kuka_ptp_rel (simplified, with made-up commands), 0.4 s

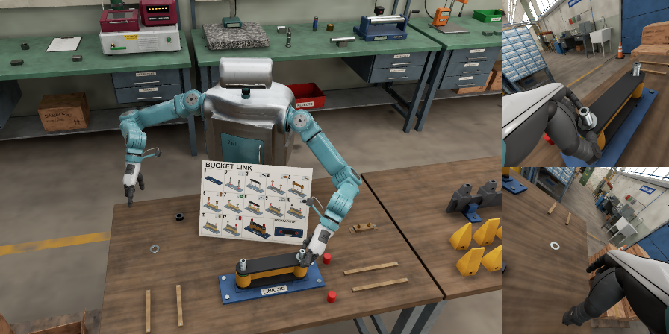R joints 56 65 -38 119 56 -76 39, 524 -313 119, 1 1 -100, 100 9 1, 60, tips 15 -3 124, 15 100 125, 6 44 75. L joints 46 50 -11 89 65 -71 25, 607 371 115, 8 -45 -89, -99 -14 -2, 31, tips 15 -14 107, 16 -77 107, 7 -43 74. Torso joints 228. Base. Camera 1408 438 1118, -75 -24 -62, -31 95 2

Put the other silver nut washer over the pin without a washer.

R: PTP_REL {A1 0.49, A2 -10.68, A3 -1.40, A4 -14.88, A5 2.84, A6 7.27, A7 -7.05}
R: GRIP(33.1)
R: SET_thumb({thumb_x 1.6, thumb_y 12.2, thumb_z -17.2})
R: SET_index({index_x 1.5, index_y -15.9, index_z -17.1})
L: PTP_REL {A1 5.77, A2 2.78, A3 1.14, A4 -1.99, A5 3.59, A6 -5.71, A7 -1.33}
L: GRIP(28.5)
L: SET_thumb({thumb_x 1.8, thumb_y -3.6, thumb_z -0.8})
